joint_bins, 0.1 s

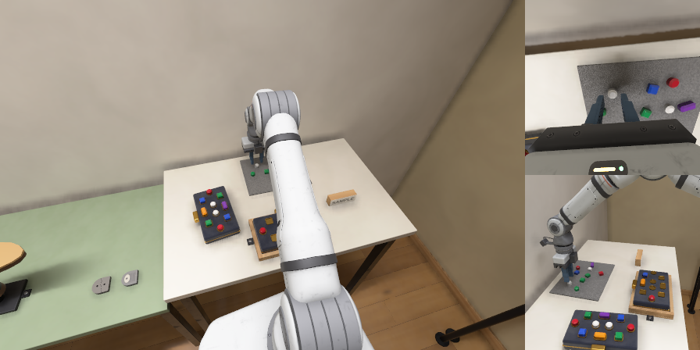R joints 11 61 68 0 51 -5, 730 -127 48, 0 0 -100, -10 -100 0, 30. Torso joints 587. Base. Camera -1 122 778, 64 -24 -73, -35 -94 0

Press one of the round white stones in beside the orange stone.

128 128 128 128 128 128 69 128 128 128 128
